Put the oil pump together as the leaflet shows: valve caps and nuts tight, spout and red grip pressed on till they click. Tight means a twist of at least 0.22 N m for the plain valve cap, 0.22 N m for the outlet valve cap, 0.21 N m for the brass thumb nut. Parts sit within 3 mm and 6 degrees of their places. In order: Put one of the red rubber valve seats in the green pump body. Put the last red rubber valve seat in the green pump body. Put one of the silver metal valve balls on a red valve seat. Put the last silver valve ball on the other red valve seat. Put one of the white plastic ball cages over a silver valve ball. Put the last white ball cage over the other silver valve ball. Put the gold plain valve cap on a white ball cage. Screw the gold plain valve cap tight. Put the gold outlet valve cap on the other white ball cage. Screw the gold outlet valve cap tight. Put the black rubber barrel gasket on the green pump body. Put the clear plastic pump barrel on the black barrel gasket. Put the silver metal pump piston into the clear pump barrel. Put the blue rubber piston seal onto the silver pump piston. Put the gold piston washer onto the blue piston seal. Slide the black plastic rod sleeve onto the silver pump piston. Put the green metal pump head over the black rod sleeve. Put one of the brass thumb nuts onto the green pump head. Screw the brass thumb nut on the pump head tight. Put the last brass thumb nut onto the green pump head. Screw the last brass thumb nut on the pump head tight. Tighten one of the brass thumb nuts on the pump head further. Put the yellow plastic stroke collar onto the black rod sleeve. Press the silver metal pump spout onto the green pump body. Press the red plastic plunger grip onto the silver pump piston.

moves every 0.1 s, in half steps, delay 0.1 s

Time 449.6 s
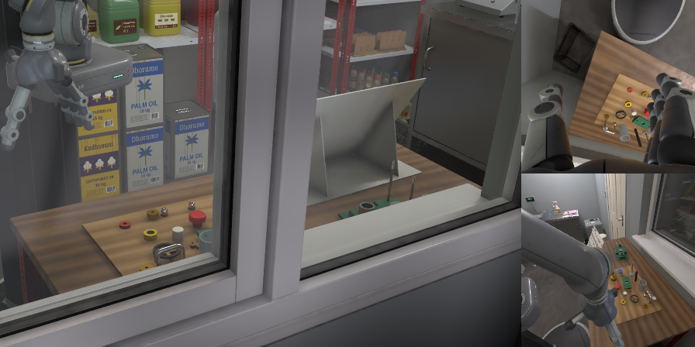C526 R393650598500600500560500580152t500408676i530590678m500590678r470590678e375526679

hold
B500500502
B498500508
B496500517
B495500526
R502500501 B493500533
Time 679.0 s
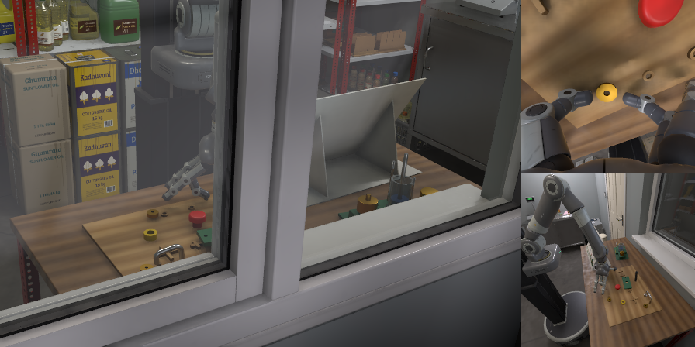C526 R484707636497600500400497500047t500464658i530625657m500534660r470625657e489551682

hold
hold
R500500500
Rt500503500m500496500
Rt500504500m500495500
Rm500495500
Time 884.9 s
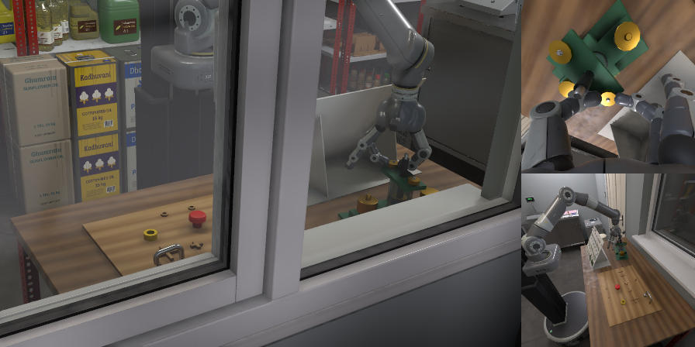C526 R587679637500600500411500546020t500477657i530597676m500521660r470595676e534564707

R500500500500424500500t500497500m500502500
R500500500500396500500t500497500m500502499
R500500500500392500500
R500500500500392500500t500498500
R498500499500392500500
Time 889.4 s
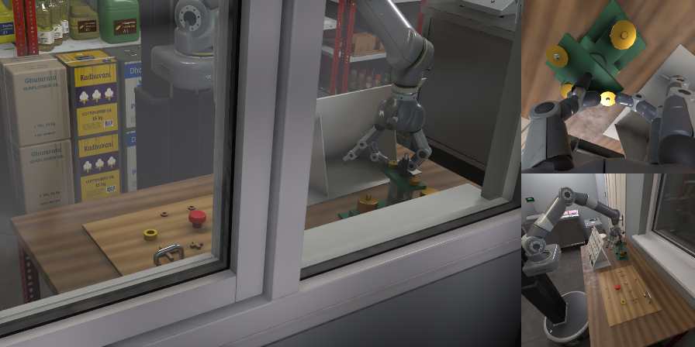C526 R587679637500600500405500533022t500476657i530608671m500521660r470608670e532564705

R500500500500392500500t500497500m500502499
R501500503500392500500r500499501
R500500500500392500500t500498500m500501499r500499501
R498498499500392500500t500499500i500501499m500501500r500501500
R500498500500400500500i500506496m500501500r500506496
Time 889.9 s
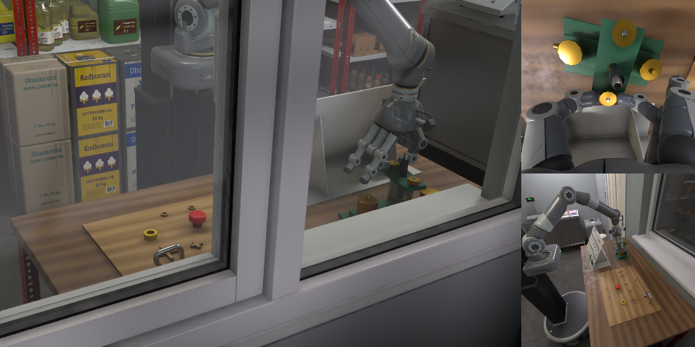C526 R587679637500600500424499435028t500473657i530608671m500524659r470609669e526562698

R500500500501438498500i500511492r500508494
Rm500501500r500510492
Ri500506495r500509493
Rt500500501i500506495r500507494
R500500500500498500500t500505501i500508493m500496501r500506495
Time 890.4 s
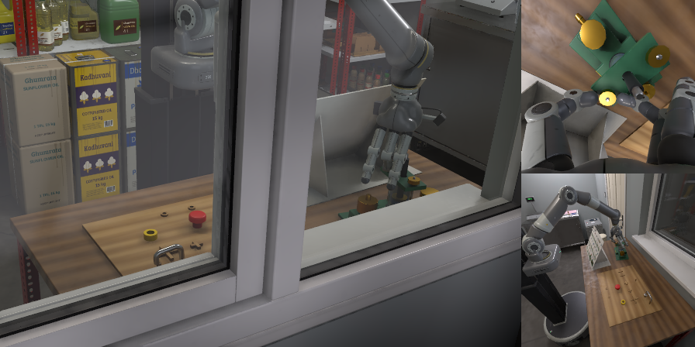C526 R587679637501600500454500411029t500472657i530617664m500525660r470620661e524561696

R498500499499480502500
R498500499499470502500t500505500m500495500
R500500500500514500500t500499500m500495500
R498500499501568498500t500502498i500499500m500494497r500499501
R500500500501592498500t500509495i500496503m500485492r500496503e515502513
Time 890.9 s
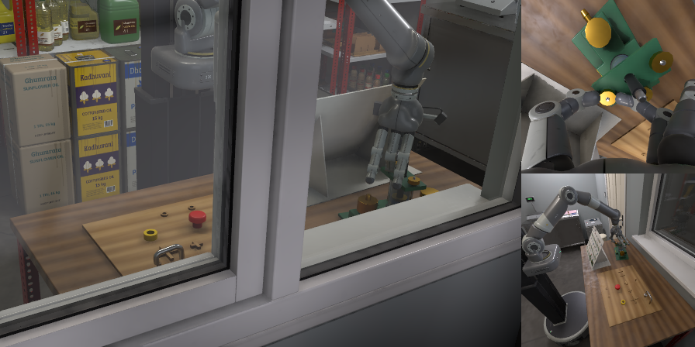C526 R587679637500600499451500413023t500474659i530624657m500521661r470625657e525561697

R502500501502596501500t500517491i500493506m500476485r500493506
R500500500502596501500t500518490i500492506m500474483r500492506
R499498502500588500500t500518491i500492506m500474484r500492506
R500498500498554499500t500517492i500492506r500492506
R500498500498520499500i500492505m500474485r500492505
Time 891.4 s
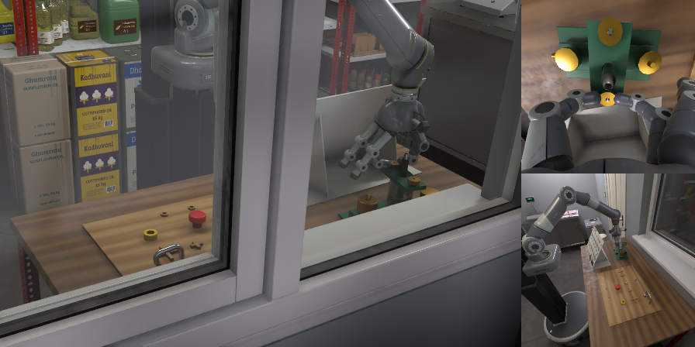C526 R587679637500600500402500479019t500477657i530614665m500519659r470615665e529562702

Ri500492505r500492505
Ri500492505r500492505
R500500500502506501500i500492505r500492505
R500500500502532501500i500492505r500492505
R500500500500562500500i500492504r500493504
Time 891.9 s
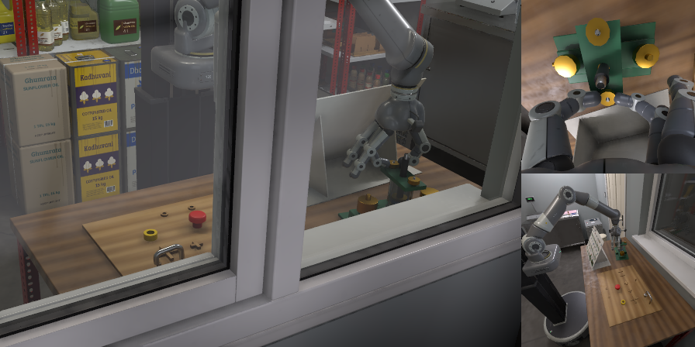C526 R587679637500600500401500483019t500477657i530604672m500520659r470604672e529562702

R500500500499574502500
R500500500499570502500
R501500498500546500500i500497501
hold
hold
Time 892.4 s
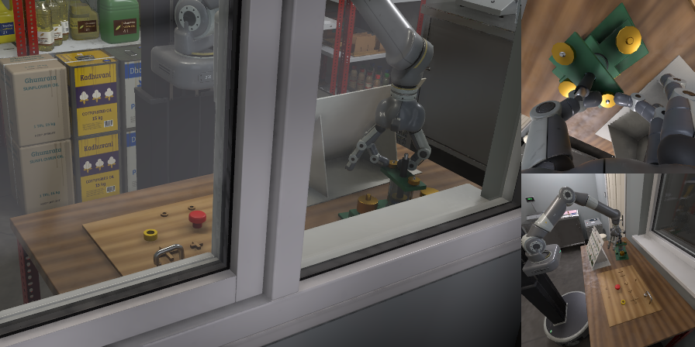C526 R586679636500600500408500539017t500479657i530595676m500519660r470598675e533564706

R506500508500520500500t500511495m500479489
R506500508500530500500t500504498i500501500m500492497
R506502508500480500500t500499500m500500501
R508502509499422502500t500498500m500501500
R506502508499394502500t500497500m500502500
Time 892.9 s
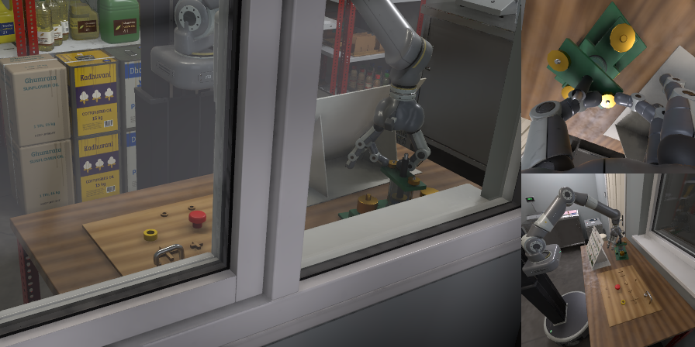C526 R586679636501600500406501533020t500477657i530596676m500521661r470598676e532563705

R502502507500388500500t500496500m500503499
R499502502500390500500
R499500497500392500500
R501500498500392500500t500499500e473496468
R500498500500400500500i500505497m500501500r500505497
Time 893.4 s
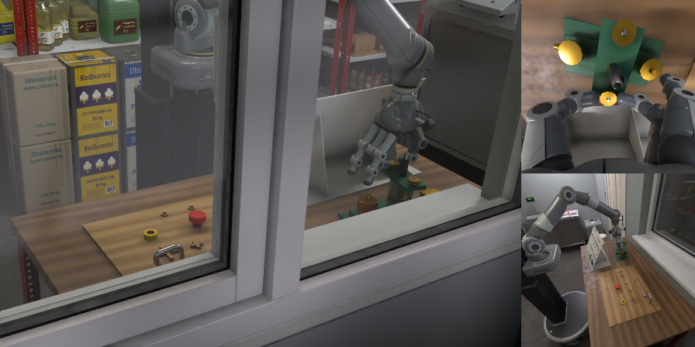C526 R587679637500600500424500435028t500473657i530595676m500524660r470598676e525562698

R498498499500438500500i500516491r500515491
Rt500500501i500519489r500520487
Ri500519488
Ri500512491r500511492
R500500500500496500500t500504500i500511491m500496500r500510492
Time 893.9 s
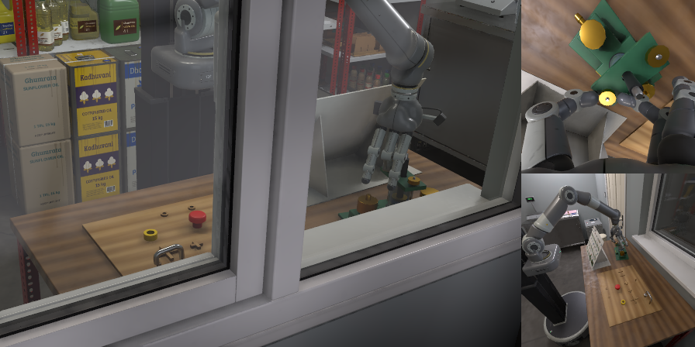C526 R587679637500600500454500411029t500473658i530616664m500525660r470616664e523561696

R500500500500480500500t500505500m500495500r500507494
R500500500500472500500t500500501
R498500499500514500500t500502499i500501499m500496498r500501499
R498500499502568501500t500508495i500495504m500486492r500495504
R500502500502592501500t500516491i500493506m500477486r500493506
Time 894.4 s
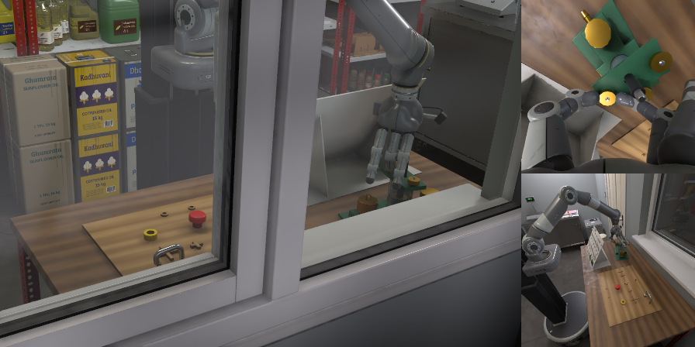C526 R587679637500600500451500413024t500474658i530624657m500521660r470624657e524562697

R500500500500596500500t500517491i500492506m500476486r500493506
R500498500498596499500t500517492i500492506m500476487r500492506
R500498500498588499500t500514494i500492506m500478489r500492506
R499500504502556501500t500516492i500492505m500475486r500492506
Ri500492505r500492505
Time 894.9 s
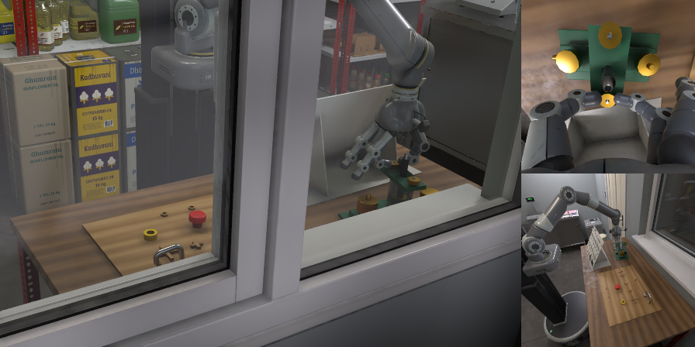C526 R587679636500600500402500479018t500478656i530612666m500519659r470613666e529563701

Ri500492505r500492505
Ri500492505r500493504
Rt500511494i500495503m500481490
R501500511500502500500t500504498i500501499m500493497r500501500
Rt500499500i500505497m500500501r500504498
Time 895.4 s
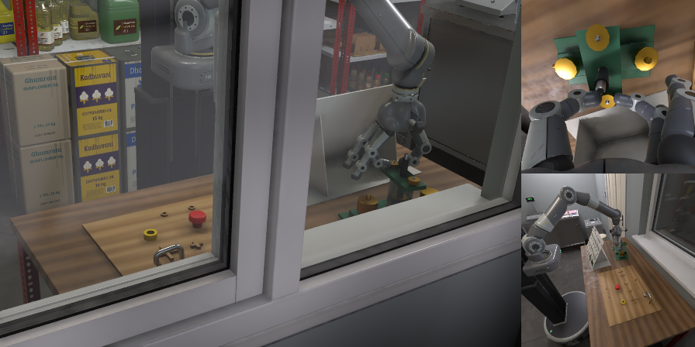C526 R587679636500600500402500482018t500478657i530602673m500519659r470604672e529563701

R499502510t500498500m500502500
R499498508t500497500m500502500
R501482504500498500500t500496500m500503499r500501499
R497462501t500490502i500509494m500509500r500509494
R488454498t500492501i500513491m500510500r500511492
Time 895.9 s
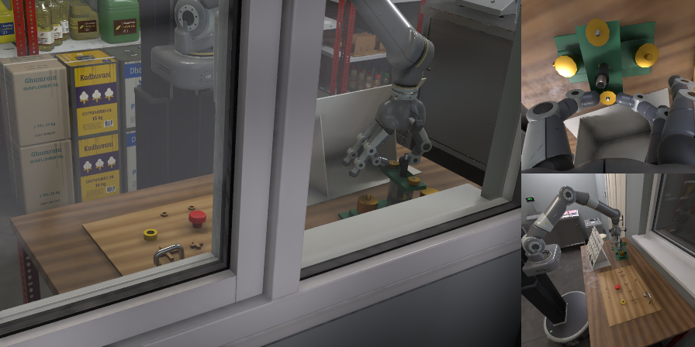C526 R587676637500600500402500482026t500474657i530607670m500523659r470607670e528561703

R477460494i500513490m500507501r500512491
R462476488499500502500t500498500i500510492m500502500r500506495
R452492484i500506495
R449500483i500504497r500505496
R447504483r500505496
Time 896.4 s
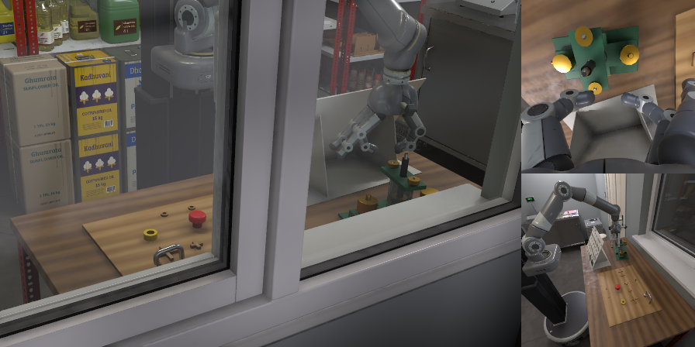C526 R579669635500600500402500482041t500467658i530622659m500531660r470618663e524556704

R439508480i500501499r500505496
R429514479r500504496e470486484
R420518476e466486481
R413518471499500502500r500503497e466488481
R410520473r500503497
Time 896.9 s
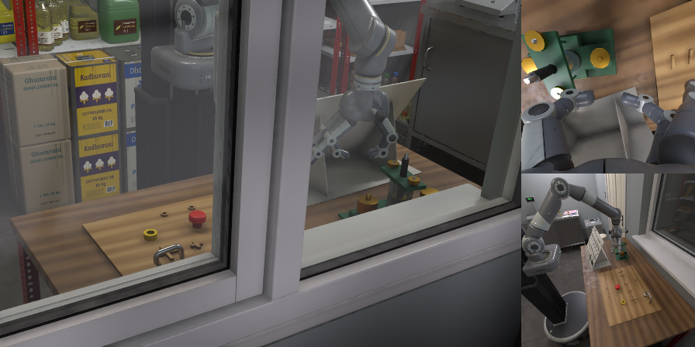C526 R559673628500600500402500482041t500467658i530624657m500531660r470621660e514551699

R410520473
R406520471
R405520469r500503497
R402520470499500502500
R404520471r500503497
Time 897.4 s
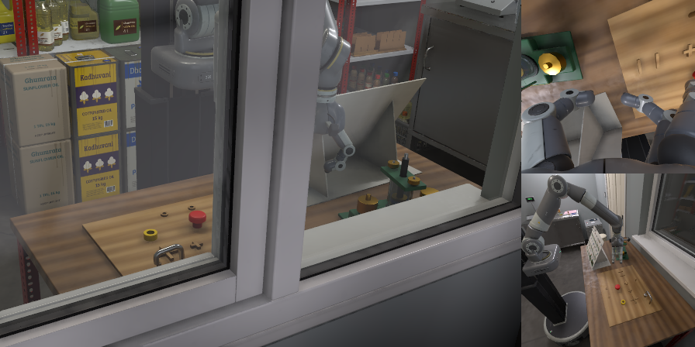C526 R533678619499600500402499482041t500467658i530624657m500531660r470620661e505549693

R407520469499500502500r500503497
R410520473r500503497
R410520473r500506494
R408520472r500507494
R402522470499500502500
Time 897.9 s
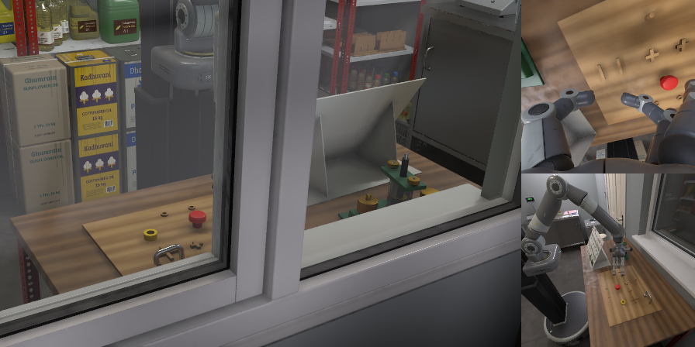C526 R508684611498600500402498482041t500467658i530624657m500531660r470618663e496551685

R401522470r500503497
R404520471r500503497
R410518473
R413518471499500502500r500502498
R412520473
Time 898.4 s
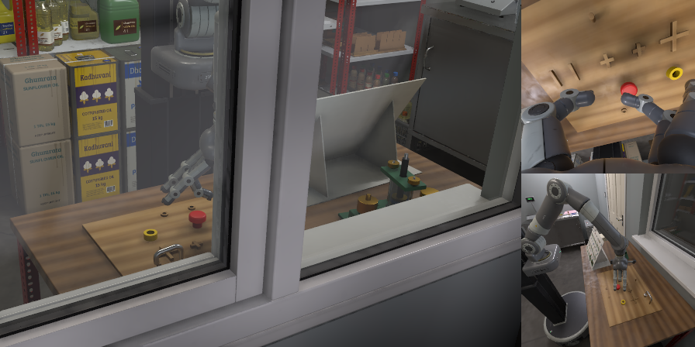C526 R484689604498600500402498482041t500467658i530624657m500531660r470624657e487554678

R412520473
R416518474
R424516475e456520475
R431518479e459520478
R437518481e466520481
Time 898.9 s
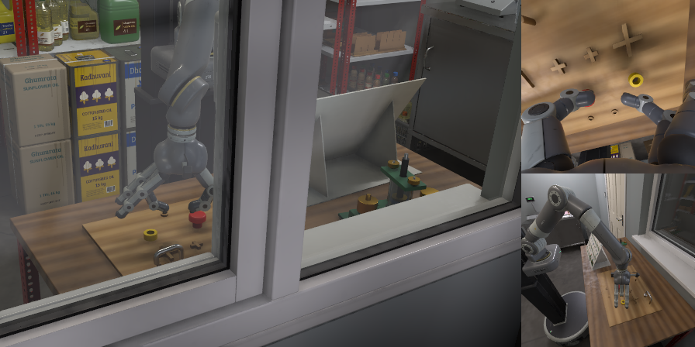C526 R459695595497600500402497482041t500467658i530624657m500531660r470625657e474561668

R445518482499500502500e471520484
R460514487
R475512494
R487506496
hold
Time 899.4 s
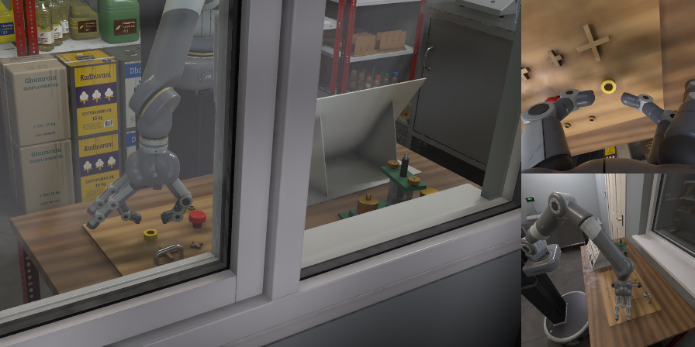C526 R447699592496600500402496482041t500467658i530624657m500531660r470625657e468566665

hold
hold
hold
R500512500
R502526501
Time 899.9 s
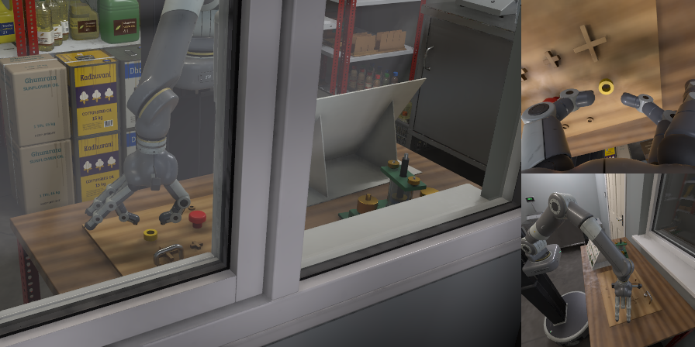C526 R447700592496600500402496482041t500467658i530624657m500531660r470625657e468566664

R503532499
R501530498
R500524500
R499518502
R500510500
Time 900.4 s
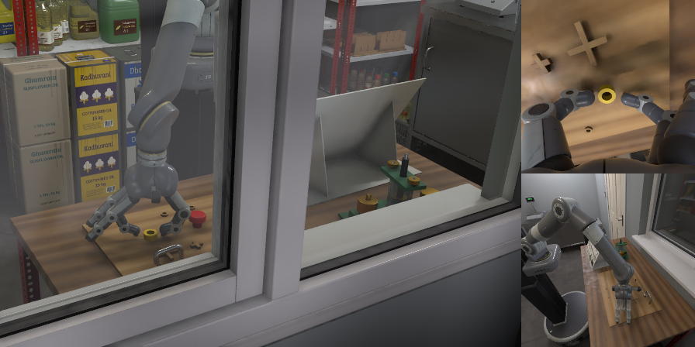C526 R447707592496600500402496482041t500467658i530624657m500531660r470625657e468570662

hold
hold
hold
Rt500506500m500495500
hold
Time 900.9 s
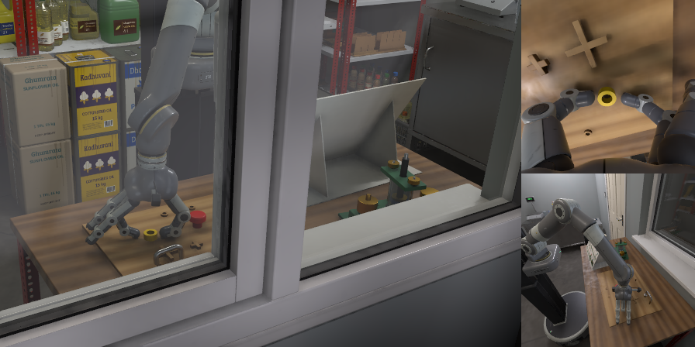C526 R447708591496600500402496482041t500467658i530624657m500531660r470625657e468571661

hold
Rt500503500m500495500
Rt500502500m500495500
Rt500503500
Rt500503500m500495500
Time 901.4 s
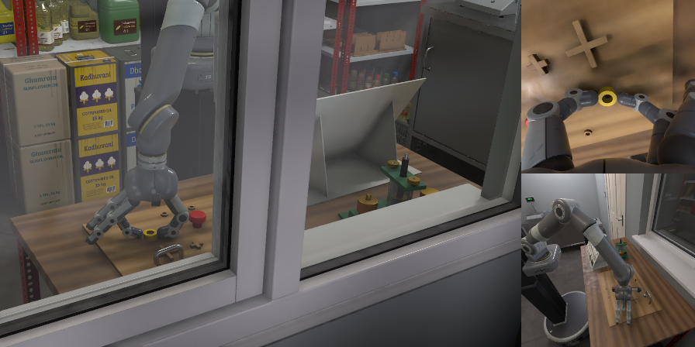C526 R447708591496600500402496482027t500473658i530624657m500523660r470625657e468571661

Rt500501500m500500501
Rt500500499i500499501m500498499r500499501
Rt500501498i500495505m500496497r500493506
R500496500i500493506
R500488500t500503499i500492506m500495499r500492506
R502478501i500492506r500492506
R504470501i500492506r500492506
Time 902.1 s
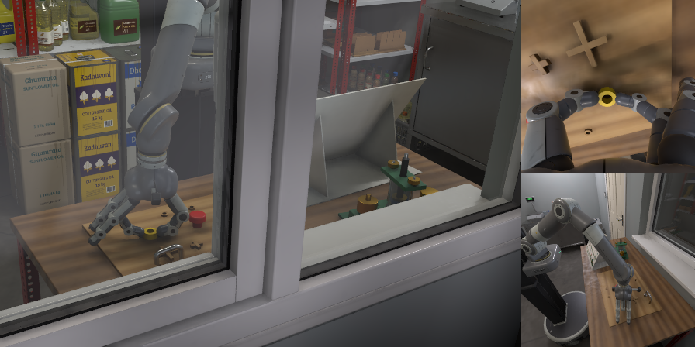C526 R447707591496600500402496482024t500474657i530618663m500521659r470618662e468570662

R516464503500498500500t500503499i500492505m500495498r500492505
R535462509i500492505r500492505
R551464512500498500500i500492505r500492505
R563470514i500492504r500493504
R569474514500498500500
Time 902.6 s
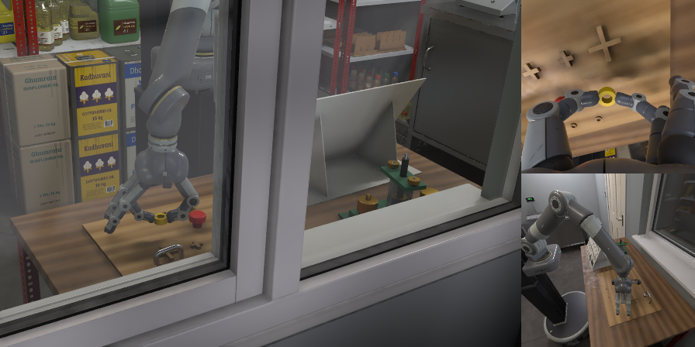C526 R456697594496600499402496480024t500474658i530605671m500521660r470605671e474562668

R573476515500496500500
R579476517502496501500i500499501r500498501
R584474519502496501500
R588474520
R586472520500496500500
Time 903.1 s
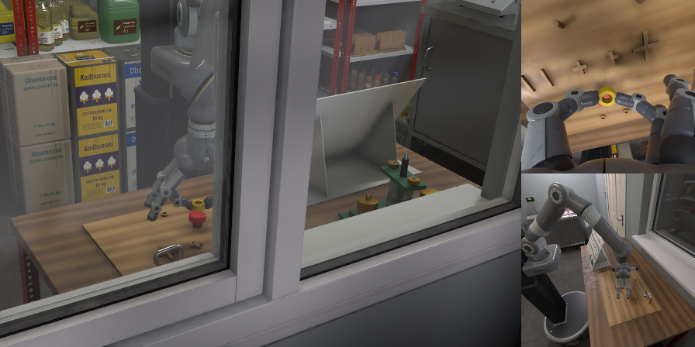C526 R478690599496600499403496477024t500474658i530600674m500521660r470601673e486556675

R586472520
R591472519501496498500
R594472522503496499500
R596472523502496501500
R594472520500496500500
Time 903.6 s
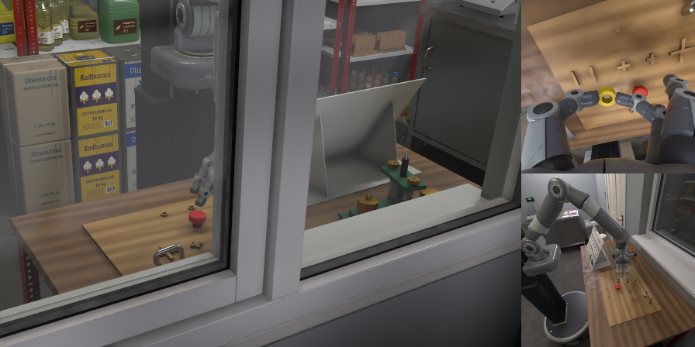C526 R503682605496600499404496474024t500474658i530600674m500521660r470601673e496552684

R591474519500496500500
R586474520500496500500e523494520
R586474520501496498500e522496518
R588472520501496498500e527500519
R594472522
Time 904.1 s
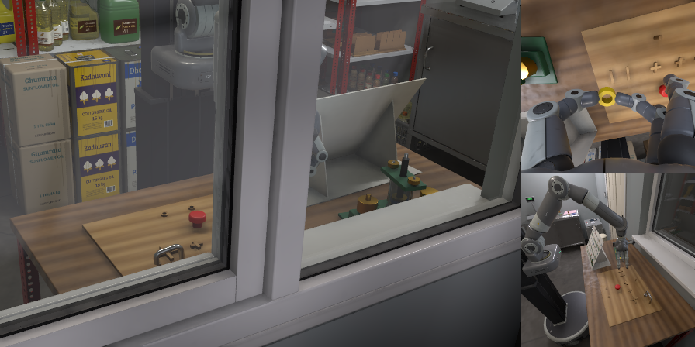C526 R527675611496600499405496471024t500474658i530600674m500521660r470600673e504551690

R596470521500496500500
R592472520502494501500
R590472521
R586474520500496500500
R586474520
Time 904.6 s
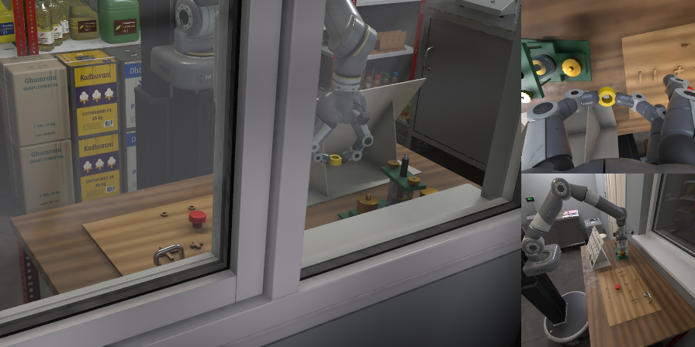C526 R550667616496600499406496468024t500474658i530600674m500521660r470600673e512553694

R586474520501496498500
R584476519501496498500
R579478517
R573480515500496500500
R569484514
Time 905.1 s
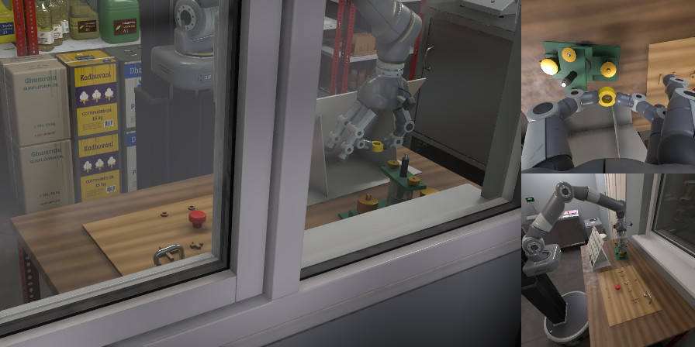C526 R575660622496600499407496464024t500474658i530600674m500521660r470600673e522559697

R565492515
R557504512501498498500
R541514509
R520522502
R506518502
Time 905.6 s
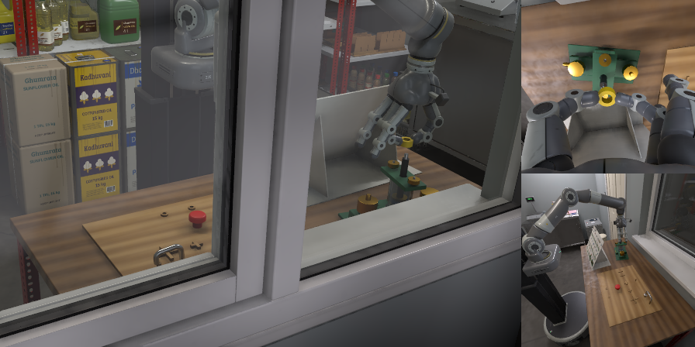C526 R590661626496600499407496463024t500474658i530600674m500521660r470600673e529566697

R500508500
hold
R500500500
hold
R500506500
R497518501497500501500
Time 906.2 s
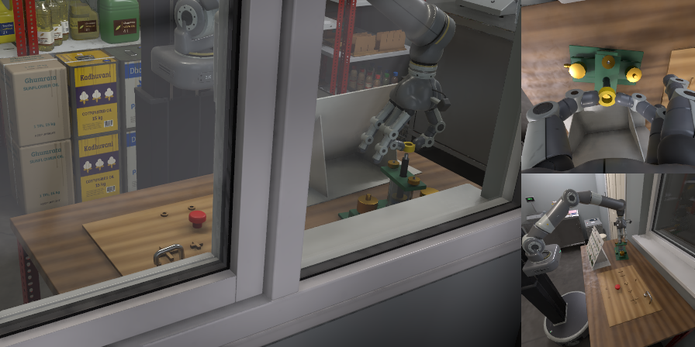C526 R591663626497600499407497463024t500474658i530600674m500521660r470600673e529567697

R497524501
R499522502
R500516500
R500510500
R500506500
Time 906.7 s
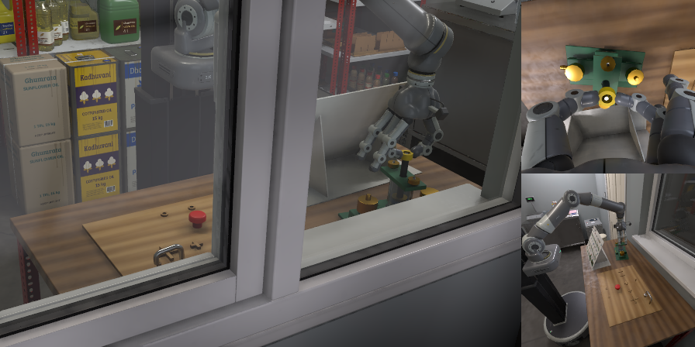C526 R590668626496600498407496463024t500474658i530600674m500521660r470600673e530568697

R501502498
hold
R498502499
R497502503
R499502504
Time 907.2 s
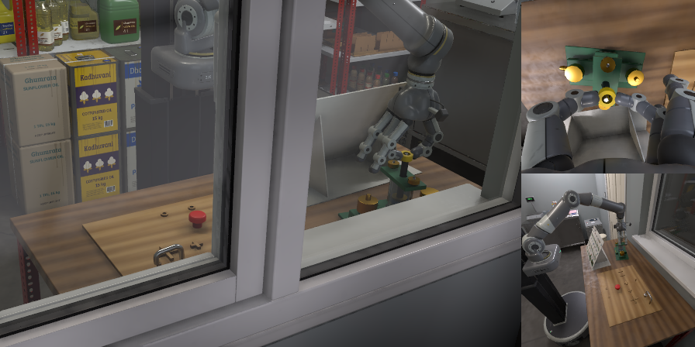C526 R590668626496600498407496463023t500474657i530600674m500521660r470600673e530568697

R501502503
R504502499
R503504499
R500508500
R498510499
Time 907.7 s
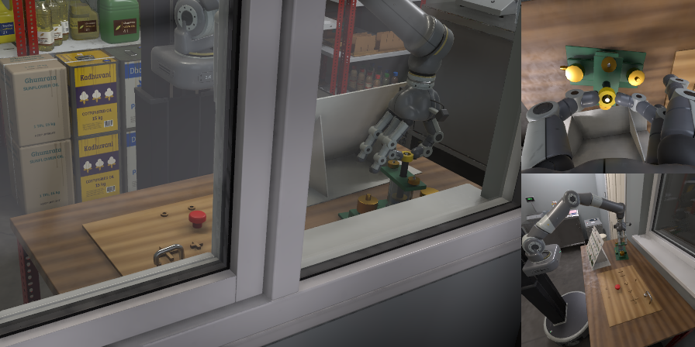C526 R591669626496600498407496463023t500474657i530600674m500521660r470600673e530569696

R498504499
hold
hold
hold
Rt500503500m500494497
hold
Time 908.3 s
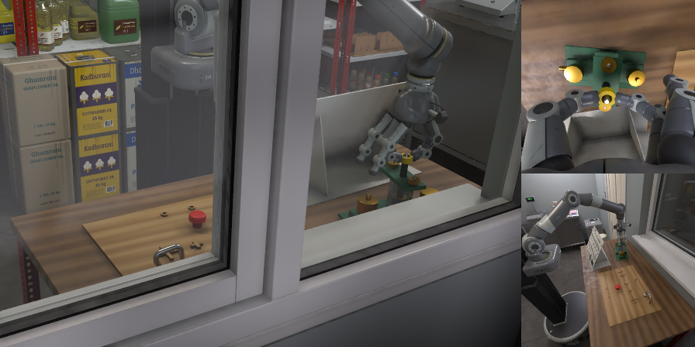C526 R591670626496600498407496463023t500474658i530600674m500520659r470600673e530569696

hold
hold
hold
R500514500
R500526500
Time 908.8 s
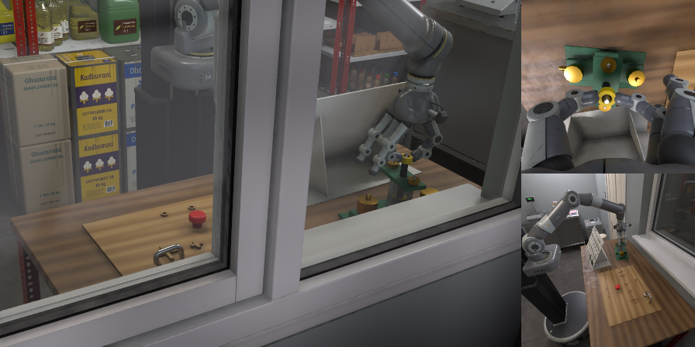C526 R591671626496600498407496463023t500474659i530600674m500520659r470600673e530569696

R500534500
R500532500
R498526499
R498520499
R500510500
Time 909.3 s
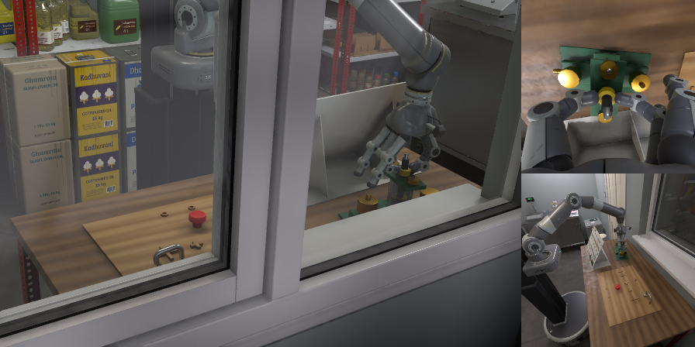C526 R590679626496600498407496463023t500474659i530600674m500520659r470600673e532572695

hold
hold
hold
R500500500
hold
hold
Rm500495498
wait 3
Rm500496498
Rt500502499m500498499
Rt500499500m500500501
